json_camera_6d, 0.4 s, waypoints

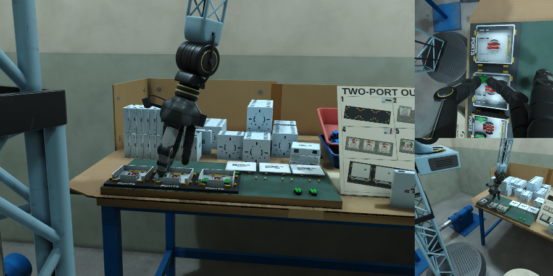R -107 68 945, -30 95 9, 13 -6 99, 10, tips 0 -18 176, 30 113 166, 0 16 179, -30 117 163. Base. Camera 339, 1 -98 -21
{"arm": {"position": [-0.107, 0.068, 0.945], "rotation": [-0.945, -0.310, 0.102, 0.126, -0.058, 0.990], "gripper": 0.010, "thumb": [0.000, -0.018, 0.176], "index": [0.030, 0.113, 0.166], "middle": [0.000, 0.016, 0.179], "ring": [-0.030, 0.117, 0.163]}, "base": [0.000, 0.000, 0.000]}

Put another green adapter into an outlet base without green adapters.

{"arm": {"position": [-0.108, 0.070, 0.944], "rotation": [-0.959, -0.263, 0.108, 0.126, -0.055, 0.990], "gripper": 0.000, "thumb": [0.000, -0.013, 0.174], "index": [0.030, 0.118, 0.162], "middle": [0.000, 0.009, 0.176], "ring": [-0.030, 0.118, 0.164]}, "base": [0.000, 0.000, 0.000]}
